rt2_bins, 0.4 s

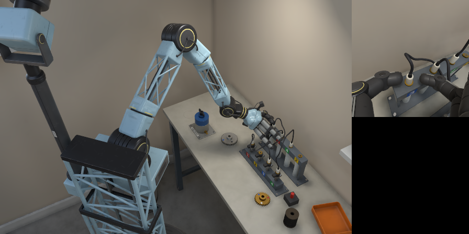R 603 -522 171, 24 -84 -49, -95 -30 5, 31, tips 0 -27 158, 30 123 159, 0 28 160, -30 130 152. Base. Camera -743 -604 1523, 65 31 -70, 36 -93 -7

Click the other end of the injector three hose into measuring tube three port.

0 120 155 135 128 128 128 208 128 128 128 128 128 128 128 125 128 128 124 131 128 128 128
